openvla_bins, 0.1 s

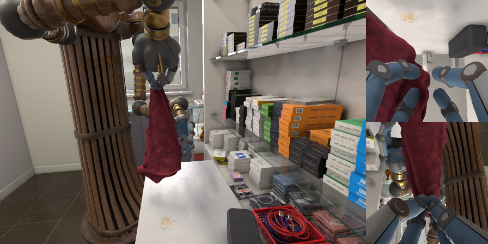R -85 -126 620, -12 49 86, -81 -55 20, 3, tips 0 -8 181, 8 2 183, 1 14 184, -12 -2 184. L -9 114 776, 1 72 -70, 74 46 49, 32, tips 0 24 179, 28 0 179, 0 -27 179, -28 0 179. Camera 1273, -4 -97 -24

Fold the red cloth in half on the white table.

128 128 128 128 128 128 0 128 128 128 128 128 128 128 128 128 128 128 128 128 128 128 128 128 128 28 128 126 128 127 128 128 128 130 128 129 128 128
